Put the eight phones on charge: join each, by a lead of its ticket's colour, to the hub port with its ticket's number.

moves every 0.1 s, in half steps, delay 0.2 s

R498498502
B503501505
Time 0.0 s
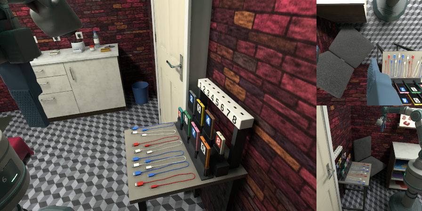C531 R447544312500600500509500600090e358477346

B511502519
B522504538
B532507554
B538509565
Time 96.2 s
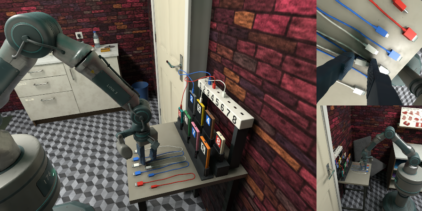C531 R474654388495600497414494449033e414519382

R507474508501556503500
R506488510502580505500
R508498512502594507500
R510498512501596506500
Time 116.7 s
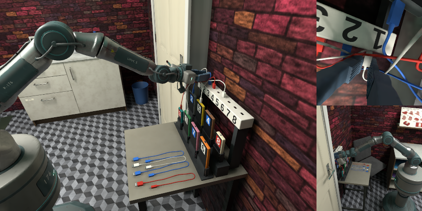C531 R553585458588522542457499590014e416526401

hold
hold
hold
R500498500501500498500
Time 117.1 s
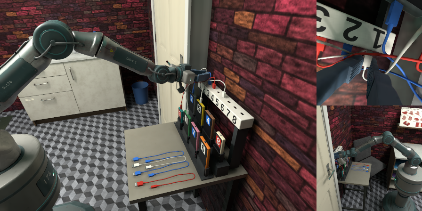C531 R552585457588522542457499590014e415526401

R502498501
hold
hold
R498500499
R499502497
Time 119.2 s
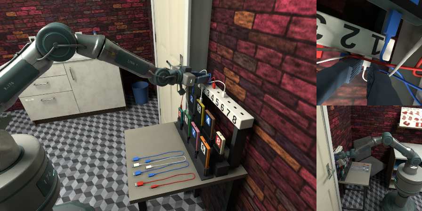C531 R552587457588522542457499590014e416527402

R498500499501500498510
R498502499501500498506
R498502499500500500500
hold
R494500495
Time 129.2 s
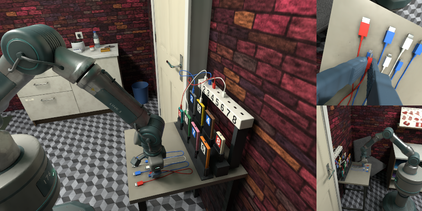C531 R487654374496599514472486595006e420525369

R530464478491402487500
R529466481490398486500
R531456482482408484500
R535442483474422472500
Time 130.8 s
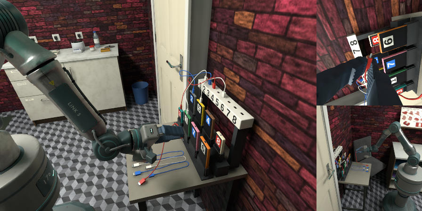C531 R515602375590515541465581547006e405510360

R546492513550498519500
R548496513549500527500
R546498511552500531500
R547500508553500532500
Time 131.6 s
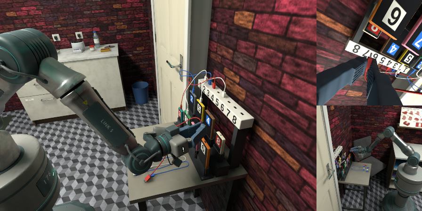C531 R534600379586500551450519585006e418526357

R546498511518500510500
R546498511
R544498510
R543500513
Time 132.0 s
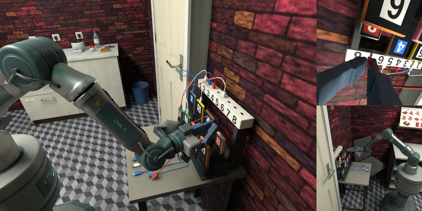C531 R544601381586500551449499586006e422531358

R531500509
R513498505
hold
hold
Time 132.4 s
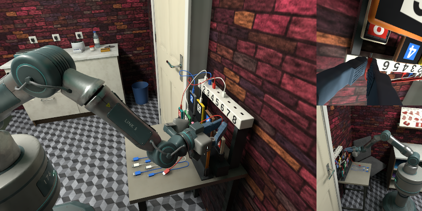C531 R552601383586500551449499586006e426537360

hold
hold
hold
hold
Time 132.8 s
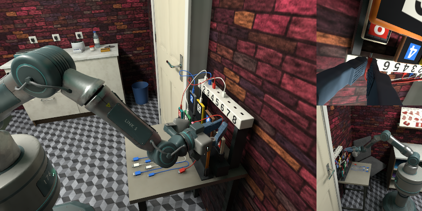C531 R552601383586500551449499586006e426537360

hold
hold
hold
hold
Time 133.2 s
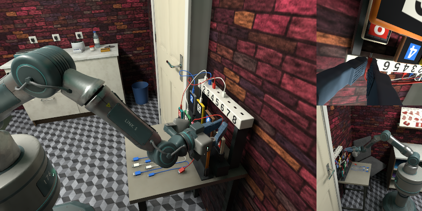C531 R552601383586500551449499586006e426537360

R500506500501500498500
R501514498502502496500
R501518498
R497512501
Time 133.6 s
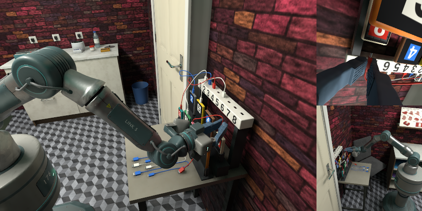C531 R552602383586500551449499586006e426537360

R496508503
R496506503
R497504501
R497504501
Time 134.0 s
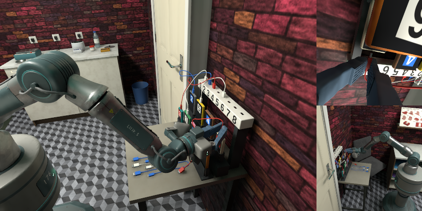C531 R552606382587498550450499587006e428540360

R497506501
R497510501
R497514501
R497520501
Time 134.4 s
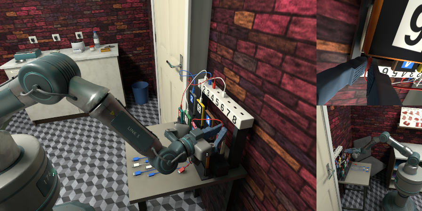C531 R552607382587498550450499587006e428541360

R499524502
R499526502
hold
hold
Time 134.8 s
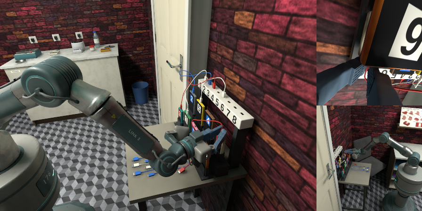C531 R552609382587497550450499587006e429543360

R497516501
R497508501
R497504501
R497502501
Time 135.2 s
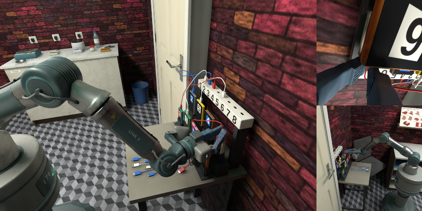C531 R552609382587497550450499587006e429544360

hold
hold
R497498501
R497496501500500500510
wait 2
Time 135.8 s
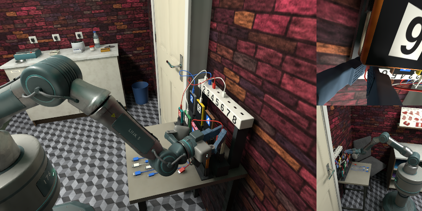C531 R552609382587498550450499587006e429543360

hold
R492496498
R470496488
R441494471
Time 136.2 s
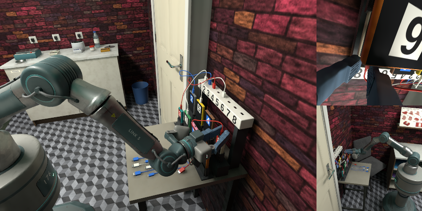C531 R552609382587498550450499587017e429543360

R409492450
R386494442499500502507
R373512455495508511500
R370532484490516524500
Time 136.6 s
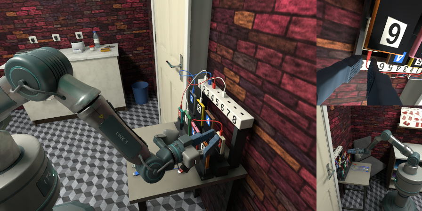C531 R539608375587498549451499587017e425537356

R383558521483528541500
R399572545479536552500
R421568551479534550500
R441550539482526539500
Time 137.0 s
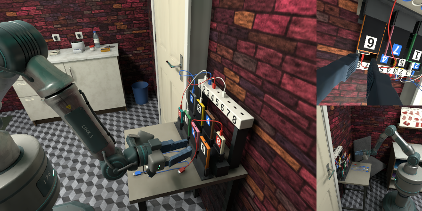C531 R513618374592524532467498594024e413517360

R467526518490514522500
hold
R496500501
hold
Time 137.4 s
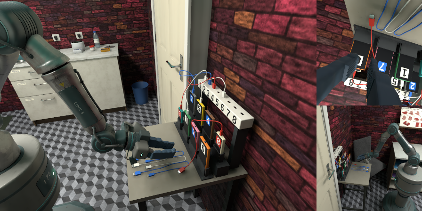C531 R506625379589542519479500598024e408512369

hold
hold
R505506497483502513500
R509516494467504524500
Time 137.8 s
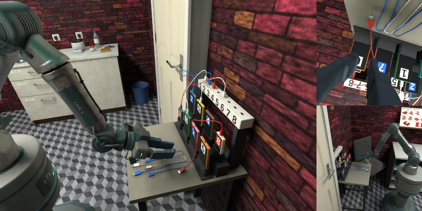C531 R506625379589542519479500598024e408512369

R512522494463502535500
R509526496470500540500
R511522493473498542500
R511524493474496546500
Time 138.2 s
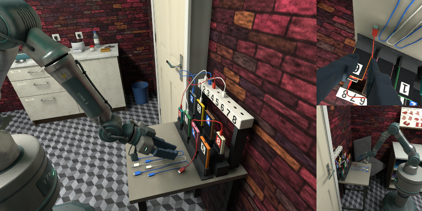C531 R508630378578562507478517596024e406509373

R512534496484488558500
R515540501496482571500
R511546498510476574500
R511548500524470568500
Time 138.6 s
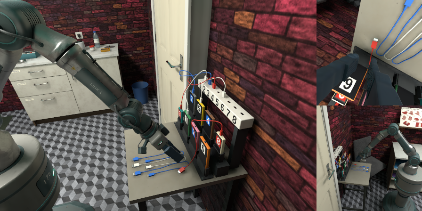C531 R511635378555584502467519592024e408511375

R509552509528476545500
R511554513517488520500
R505540512
R500518507
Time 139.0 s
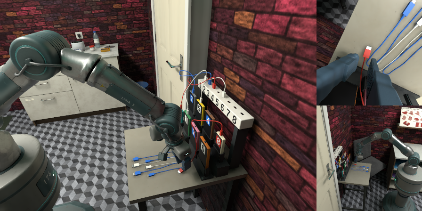C531 R514647378516596521449489585024e424532369

hold
hold
R502508501503506490500
R505518503508512484500
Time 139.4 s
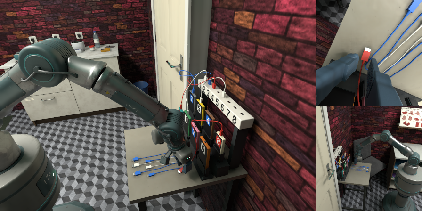C531 R514650379516596521449490586024e425534369

R503522502506512485500
R504516502
R501510503
R501504503
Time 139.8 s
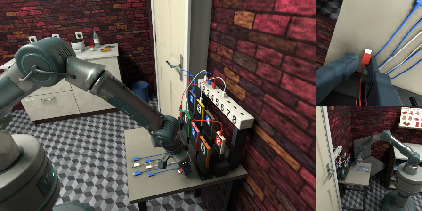C531 R516653379525594523454490588024e425533368

R500500500
R502500496
R502502496
R501504498
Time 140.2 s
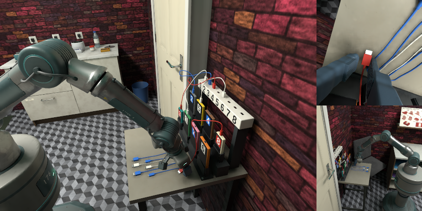C531 R516655380525594523454490588024e425534368

R498504499
R498504499500500500477
hold
hold
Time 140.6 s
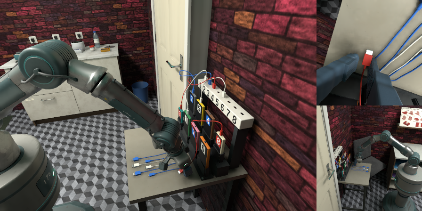C531 R516655379525594524454490588022e426535368

hold
hold
hold
R488478494495498502500
R478454486489492503500
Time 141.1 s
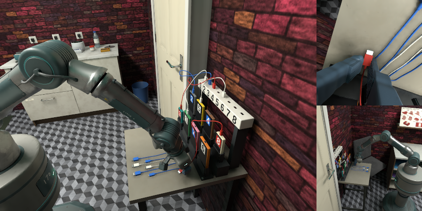C531 R516655379525594524454490588014e426535368

R467444485477462506500
R462452486466430509500
R464464489462410511500
R469460490465408510500
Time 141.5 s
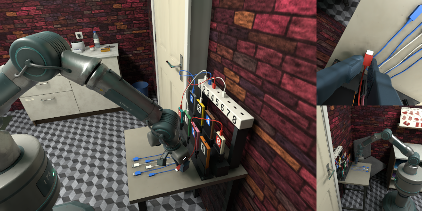C531 R512647377520596518440497580014e422529368

R480438488463428497500
R492406486463456474500
R510378489472480440500
R525364492487492414500
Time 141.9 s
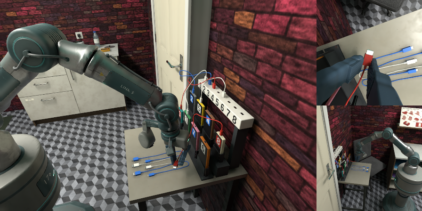C531 R508638374513599501408512536014e419525372

R532356499508492400500
R533352504520488399500
R539352503532486402500
R544360508542486407500
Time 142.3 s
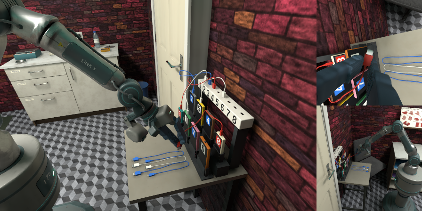C531 R512611373565576499428563528014e399503374

R556386517561482420500
R570416519577482439500
R592454522590490472500
R608478522596500501500
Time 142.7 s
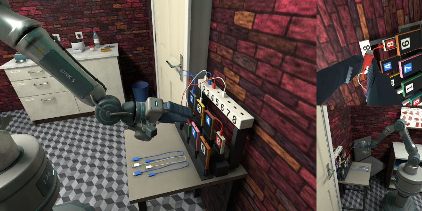C531 R524584376595518526470579554014e398503366

R612490524599506522500
R611496522596508529500
R615498523578508526500
R617502524554506517500
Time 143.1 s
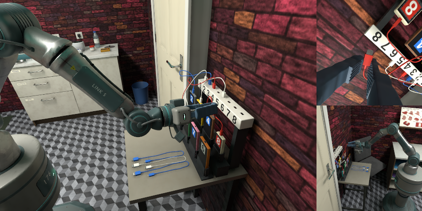C531 R545582381595507532467527591014e412515366

R603504521528504510500
R575506515
R538502507
R513500500
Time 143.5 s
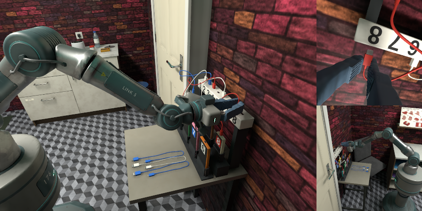C531 R564582385595507532468501595014e420526368

hold
hold
hold
hold
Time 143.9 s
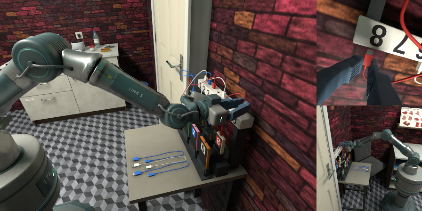C531 R567583385595507531469501595014e423530369

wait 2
R499498502502498501500
R499500504504494501500
R499500502
R497500501
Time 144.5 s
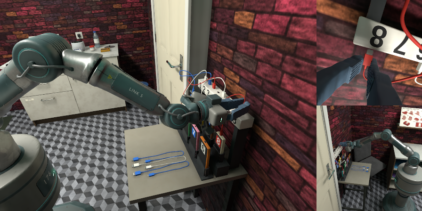C531 R567583385595507531468500595014e423531369

R498502501
R497504503
R497508501
R497510503
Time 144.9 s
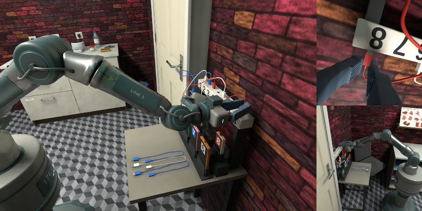C531 R568584385594507534466499594014e424532368

R497516501
R497522501500500500500
R497528501
R497532501
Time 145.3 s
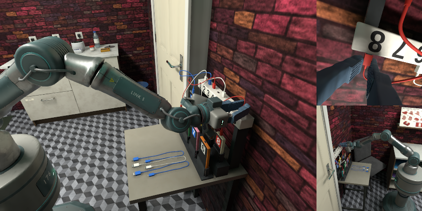C531 R568585385594506534466499594014e424533368

R499530502
hold
R499516502
R497506501
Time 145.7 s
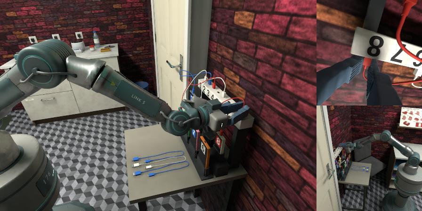C531 R567586385594505534466500594014e425535368

R497498501
R497492501
hold
hold
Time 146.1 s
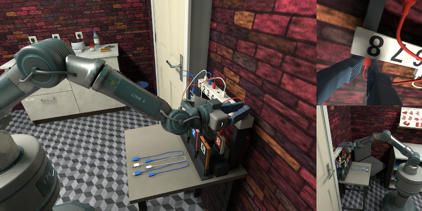C531 R568586385594506534466499594014e425534368

hold
R497496501
R497500501501500498510
R497500501500500500506
hold
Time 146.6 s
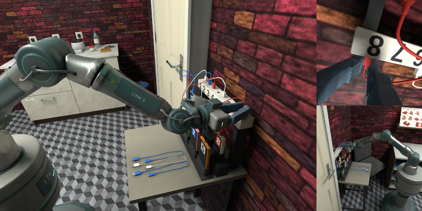C531 R568586385594507534466499594014e425533368

hold
R494500500
R471496493
R441492482
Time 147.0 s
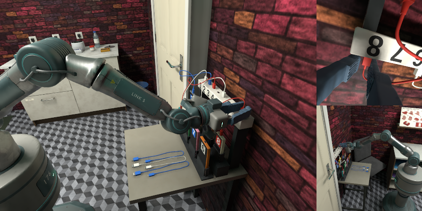C531 R568587385594507534466499594020e425533368

R407482469
R384482463
R370492461
R369508464496500501512
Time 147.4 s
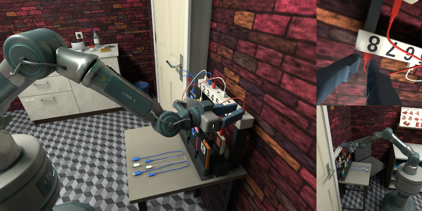C531 R555585381594507533467499594020e416521365

R387530472472506510500
R411546482445512522500
R427560494424510534500
R433568497417504541500
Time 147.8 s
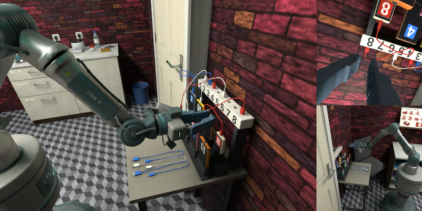C531 R533588374594511531468504595026e407511363

R435570495418496543500
R436568496423488546500
R431570499430476552500
R426572499433468557500
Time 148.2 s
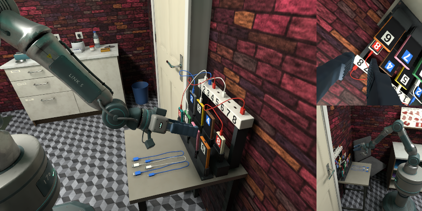C531 R519602372587549510463549579032e396501370

R425574497437460561500
R425576498441456564500
R422576500451450567500
R421574499462446567500
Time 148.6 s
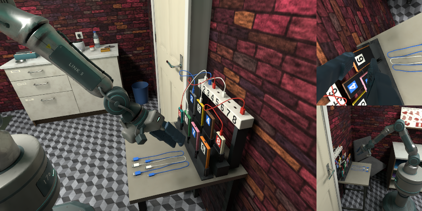C531 R506615371565576499433558546032e395501372

R421570500478440569500
R421570503492438569500
R428576505505448560500
R438584505509462544500
